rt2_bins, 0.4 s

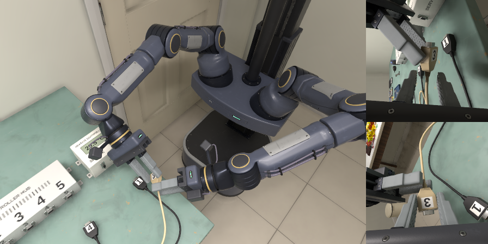R 668 50 935, -1 81 -58, 50 -50 -71, 31. L 680 90 927, 63 -67 -40, -33 23 -91, 32. Camera 845 279 1556, -48 -36 -80, -64 77 3

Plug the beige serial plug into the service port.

0 128 128 128 128 128 128 255 128 128 128 129 128 128 251
